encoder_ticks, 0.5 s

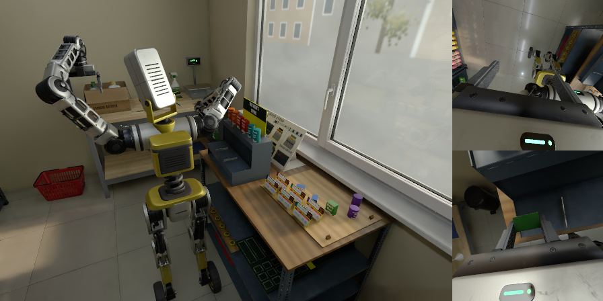R joints -41 134 21 113 -88 74 140, 397 -396 203, -2 -47 -88, -100 4 0, 47. L joints 8 146 26 86 -29 115 -159, 272 298 584, 0 0 -100, 0 -100 0, 110. Torso joints 468. Base. Camera -1030 172 874, 80 -37 -48, -42 -91 0
1586,3572,2283,3328,1047,2892,3642,47,2141,3712,2345,3026,1723,3359,240,110,468,0,0,2048

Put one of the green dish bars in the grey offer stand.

1499,3591,2281,3308,1005,2835,3688,36,2142,3711,2345,3027,1723,3359,240,110,468,0,0,2048
